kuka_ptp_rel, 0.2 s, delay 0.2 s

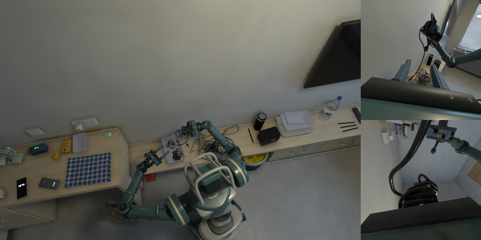R joints 33 26 -15 103 121 -55 103, 485 -72 519, 15 96 25, -91 23 -34, 9. L joints 74 58 -91 104 6 35 69, 472 73 415, 17 -99 0, -99 -17 0, 50. Torso joints 235. Base. Camera -224 236 1998, 46 -21 -86, -51 -86 -7

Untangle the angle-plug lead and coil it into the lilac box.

R: PTP_REL {A1 -0.12, A2 0.04, A3 -0.01, A4 0.19, A5 -0.03, A6 0.10, A7 0.05}
R: GRIP(0.0)
L: PTP_REL {A1 -0.07, A2 -0.05, A3 0.00, A4 -0.10, A5 0.01, A6 0.06, A7 -0.07}
SET_torso({t1 -18.5})
